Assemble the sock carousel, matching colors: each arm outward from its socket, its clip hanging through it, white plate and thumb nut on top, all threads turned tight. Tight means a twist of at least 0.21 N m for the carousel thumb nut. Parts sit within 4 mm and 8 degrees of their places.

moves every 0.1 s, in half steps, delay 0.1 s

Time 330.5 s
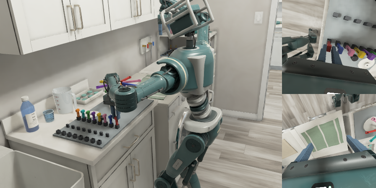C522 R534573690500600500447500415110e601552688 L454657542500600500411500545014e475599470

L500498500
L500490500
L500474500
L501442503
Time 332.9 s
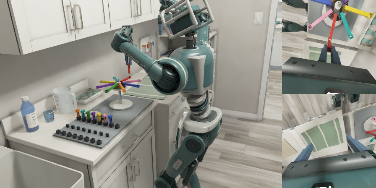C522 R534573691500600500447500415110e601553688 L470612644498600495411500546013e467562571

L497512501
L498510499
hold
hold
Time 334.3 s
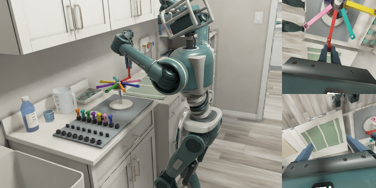C522 R534573690500600500447500415110e601553688 L470619645496600495411499546013e466564573

L500510500
hold
hold
hold
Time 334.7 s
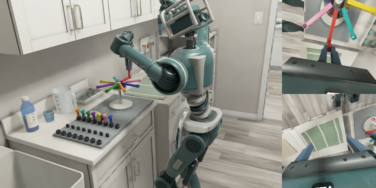C522 R534573690500600500447500415110e601553688 L470621645496600495411499546013e465565573

L501504498
L499512497
L498526499
L498536499e497506503
L500540500e497508503
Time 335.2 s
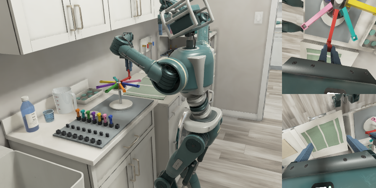C522 R534573690500600500447500415110e601553688 L469624645496600495411499546013e464567572

L501536498
L499524497
L498512499500498500513
hold
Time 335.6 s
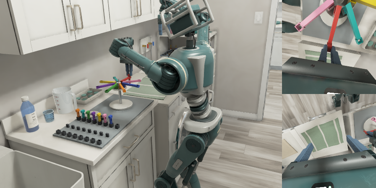C522 R534573691500600500447500415110e601553688 L469631644496600495411499546013e463569572

hold
hold
L500498500
L500486500
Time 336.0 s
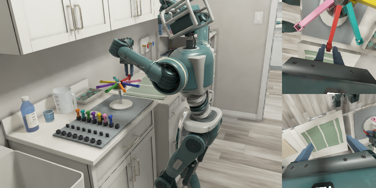C522 R534573690500600500447500415110e601553688 L469631645496600495411499545026e463569573

L501474498
L502470490
L504476476
L504486445
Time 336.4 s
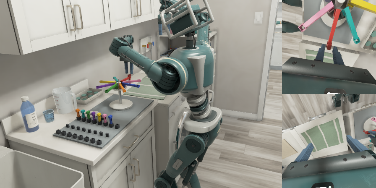C522 R534573691500600500447500415110e601553688 L470626643496600495411499545026e463567572

L505494415e469478421
L497500387501500498500e462478392
L489500371501500498500e463486375
L479500364501500498500e468498364
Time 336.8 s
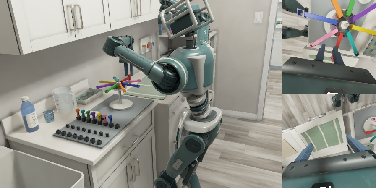C522 R534572691500600500447500415110e601552688 L470625624497600496411499545026e458563556

L470500364501500498500e477510359
L460502367501500498500e487520356
L453502368501500498500e498530355
L450504369501500498500e511540356
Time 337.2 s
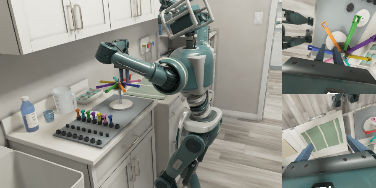C522 R534573691500600500447500415110e601553688 L463625596497600498411499545026e453564527

L448510370501500498500e520554360
L445532371501500498500e530566367
L446556374501500498500
L452576381
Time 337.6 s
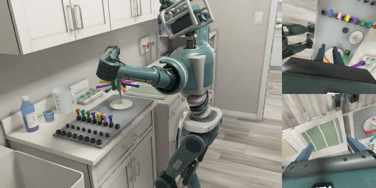C522 R534573690500600500447500415110e601553688 L453630569499600500411499545026e458575497

L462584394
L474574421500500500500
L483556449
L492536474
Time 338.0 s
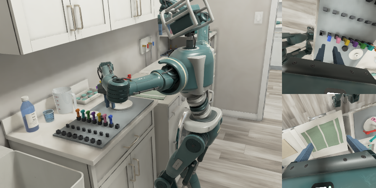C522 R534572690500600500447500415110e601553688 L447645549500600501411499545026e468592478

L495520491498500499500
L498510499
hold
hold
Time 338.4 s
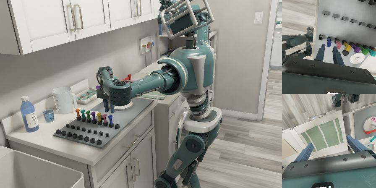C522 R534573691500600500447500415110e601553688 L446649547500600500411500545026e470594475

hold
L500504500500502500500
L500512500
L500526500
L500536500
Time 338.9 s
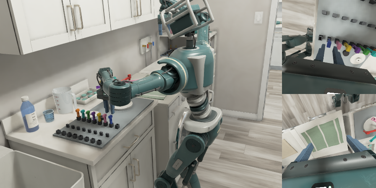C522 R534573690500600500447500415110e601553688 L446651547500600500411500546026e470595475

L500532500
L500520500500500500474
L500510500
hold
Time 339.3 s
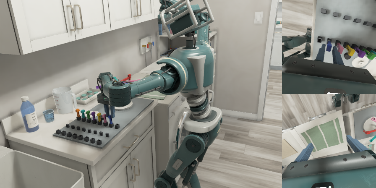C522 R534573690500600500447500415110e601553688 L446657547500600500411500546020e469596476

hold
L500498500
L500490500
L500476500
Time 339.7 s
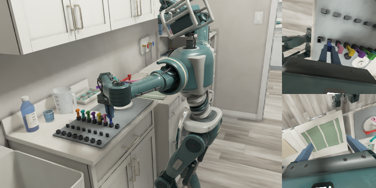C522 R534573690500600500447500415110e601553688 L446657547500600500411500546013e469596476

L502444501500502500500
L506414507500508500500
L518394523499520502500e487460519
L532388540499536502500
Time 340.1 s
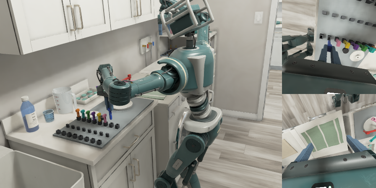C522 R534572690500600500447500415110e601553688 L447643548500600500413500549013e469594476

L549384563497556501500
L564388583497574501500
L575408594497584501500
L577432599497588501500
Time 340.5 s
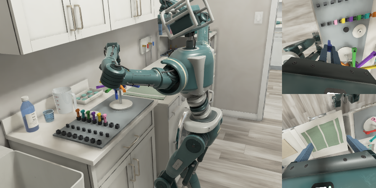C522 R534572690500600500447500415110e600553688 L458619563498600499443500582013e463579487

L578462602500590500500e474432604
L578486602502588501500e479446607
L573500598502584501500e483460608
L567502591502578501500e488474606
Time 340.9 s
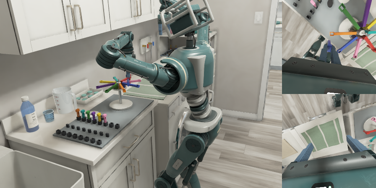C522 R534573690500600500447500415110e601552688 L474612584496600500503501600013e457564509

L553502573502564501500e495484587
L538504552502544501500e498494560
L520506529503524499500e498500534
L508510512503510499500
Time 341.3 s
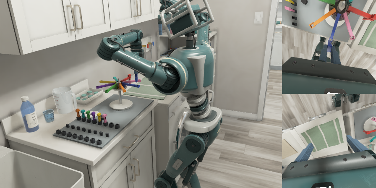C522 R534573691500600500447500415110e601553688 L484612598495600501543501590013e456560527

L502512505
L499512502500500500500
L500508500
hold
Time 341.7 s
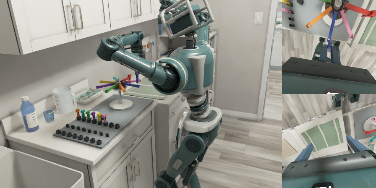C522 R534573690500600500447500415110e601552688 L484614599496600502545500589013e455561529

L500502500
hold
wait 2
L501502498
L501504498
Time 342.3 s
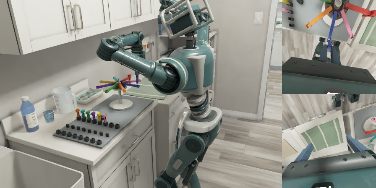C522 R534573690500600500447500415110e601552688 L485615599496600502545500589013e455561529

L501512498502500501500
L500518500
L500522500
L500522500
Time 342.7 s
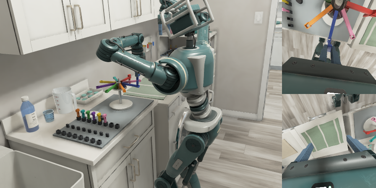C522 R534573690500600500447500415110e601552688 L485618599496600503545499589013e454562529

L500516500
L499508502
L499504502
hold
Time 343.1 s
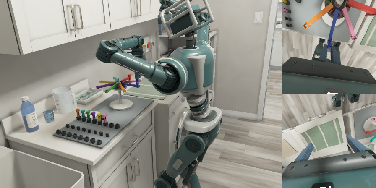C522 R534573690500600500447500415110e601552688 L485621599495600503545499589013e453563529

L500500500
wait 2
L500504500
L500512500
L498526499
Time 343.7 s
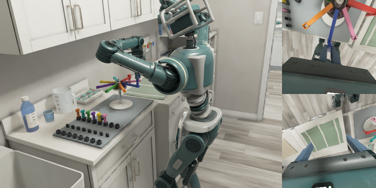C522 R534573690500600500447500415110e601552688 L485621599496600503545499589013e453564530

L497536501e495510502
L497540501e496510505
L499536502e494512504
L500524500e494510504
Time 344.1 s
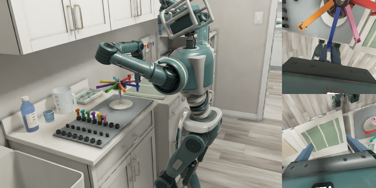C522 R534573691500600500447500415110e601553688 L484629599496600503545500589013e452566530

L500512500500500500513e497504501
hold
hold
hold
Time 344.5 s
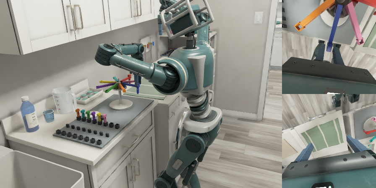C522 R534573691500600500447500415110e601553688 L484631599496600503545499589026e452567531

L500498500
L500488500
L498476499
L493470495500496500500
L484474486501486498500
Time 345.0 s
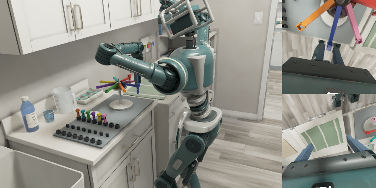C522 R534573691500600500447500415110e601553688 L484629599496600503545500589026e452566530

L467486466499468497500
L446496448499450497500e504508427
L428500429498432499500e509516406
L417500416499420497500e515528391
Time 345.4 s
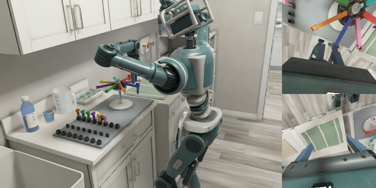C522 R534573691500600500447500415110e601552688 L477625592497600502525499597026e453567521

L410506410499414497500e520538389
L407514409501410498500e525546398
L407536409501410498500e528558407
L407560409499412497500e530560417
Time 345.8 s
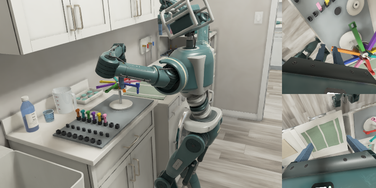C522 R534572690500600500447500415110e601552688 L459626574498600500465499594026e457575498

L414578417499420497500
L426582430501430498500
L446572450500448500500
L466552468499468502500
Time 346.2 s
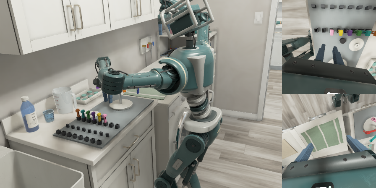C522 R534573690500600500447500415110e601553688 L442641556501600500419500558026e463587483

L484530486499486502500
L493518495
L498508499
L500504500500500500500
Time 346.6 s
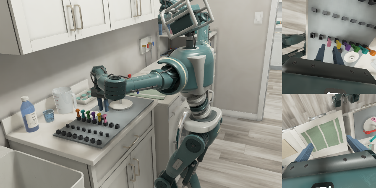C522 R534573691500600500447500415110e601553688 L437649551500600500411500546026e465591481

hold
hold
hold
L499504502
L499510502
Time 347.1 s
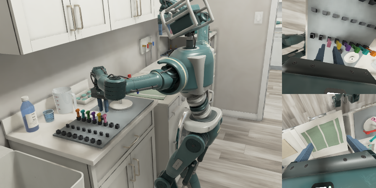C522 R534573690500600500447500415110e601553688 L437649551500600500411500545026e465591481

L500522500
L502534501
L502532501
L500522500500500500474
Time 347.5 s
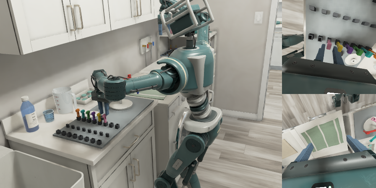C522 R534573690500600500447500415110e601553688 L437655551500600500411500546026e464592481

hold
hold
L500500500
L500498500
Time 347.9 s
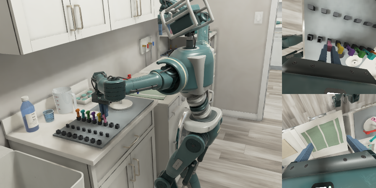C522 R534573690500600500447500415110e601553688 L437657551500600500411500546013e464592481

L500488500
L500472500
L503440503500502500500
L506408507500504500500e500476504
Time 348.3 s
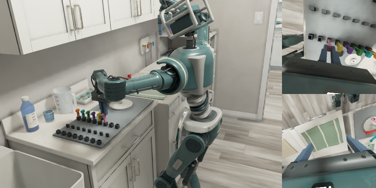C522 R534573690500600500447500415110e601553688 L437653551500600500411500546013e464592481

L517388525500508500500e492460518
L534382548497514501500e481446538
L553382573497524501500e475426563
L567388595497530501500
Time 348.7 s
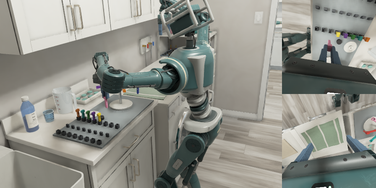C522 R534573690500600500447500415110e601552688 L442629559499600500415500553013e463584485

L575414607498534499500
L579444613498536499500e479428609
L580474616500536500500e485440614
L580492616499536502500e491452620
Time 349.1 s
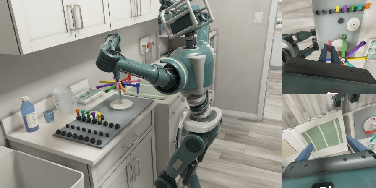C522 R534572690500600500447500415110e601552688 L458612582498600498431500572013e457567505

L579502618500536500500e497462626
L579502618500536500500e507470630
L578502615502534501500e516478627
L573502608502532501500e524486620
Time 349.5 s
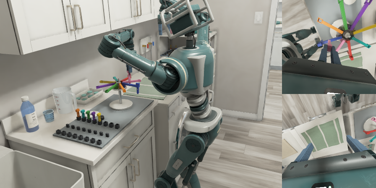C522 R534573690500600500447500415110e601552688 L475612607497600497452501588013e456558532

L559502589502528501500
L543504567502520501500
L523506538502512501500
L510508517
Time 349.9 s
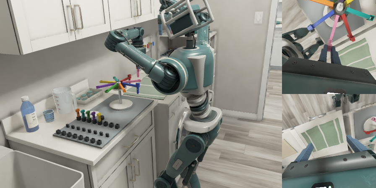C522 R534573691500600500447500415110e601552688 L486612624496600498468500595013e461556553

L502510505
L499512502
L497510501
hold
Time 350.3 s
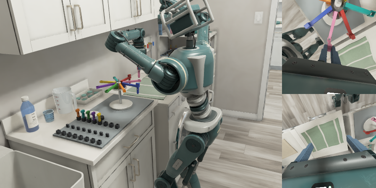C522 R534573690500600500447500415110e601552688 L487614625495600499469500595013e461557556

L500502500
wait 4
L502504501500502500500
L504510502
L502518501
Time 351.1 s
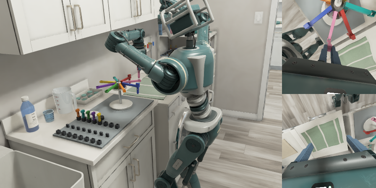C522 R534573690500600500447500415110e601553688 L487615625495600499470500595013e461558556

L500522500
L498522499e499502502
L498516499
L500508500
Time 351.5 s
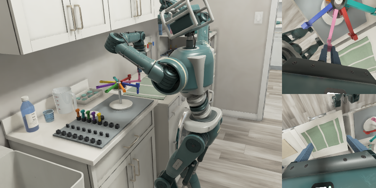C522 R534573690500600500447500415110e601552688 L487619625495600499470500595013e460559556

hold
hold
hold
L500506500
L500512500
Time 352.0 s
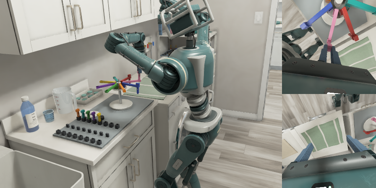C522 R534573690500600500447500415110e601552688 L487620625495600499470500595013e460559556

L498526499
L498536499
L498540499
L498536499
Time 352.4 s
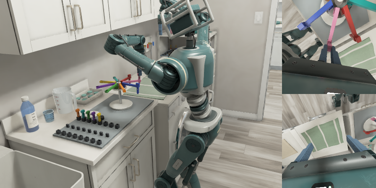C522 R534573690500600500447500415110e601552688 L487625625495600499470500595013e459561557

L497524501
L500512500498500499513
L500504500
hold
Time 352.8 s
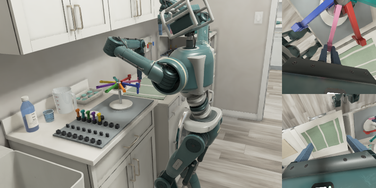C522 R534573690500600500447500415110e601552688 L487631625496600498470500595013e458564558

hold
L500496500
L500484500
L498472499e506484492
